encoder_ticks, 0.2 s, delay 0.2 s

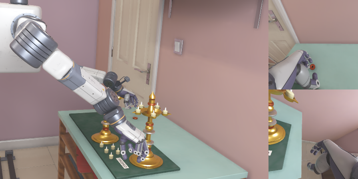R joints 79 98 -118 116 24 -40 87, 378 -521 933, 0 0 -100, 86 -50 0, 34, tips 15 22 124, 24 71 125, 6 72 126, -10 40 66, -21 39 60. L joints 40 27 -54 71 17 -47 85, 693 173 871, 22 -38 -90, -87 -50 0, 23, tips 16 -20 106, 17 -73 107, 7 -44 74, -10 -40 67, -21 -39 60. Torso joints 824. Base. Camera -83 -1474 1440, 41 88 -24, 91 -40 8
2943,3165,701,3363,2323,1590,3037,34,15,22,124,24,71,125,6,72,126,-10,40,66,-21,39,60,2508,2355,1429,2853,2241,1510,3016,23,16,-20,106,17,-73,107,7,-44,74,-10,-40,67,-21,-39,60,824,0,0,2048

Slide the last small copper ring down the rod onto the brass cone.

2943,3165,700,3363,2323,1590,3037,34,15,22,125,24,72,125,6,72,126,-10,40,66,-21,39,60,2515,2333,1430,2775,2242,1562,2999,23,16,-20,106,17,-73,107,7,-44,74,-10,-40,67,-21,-38,59,824,0,0,2048
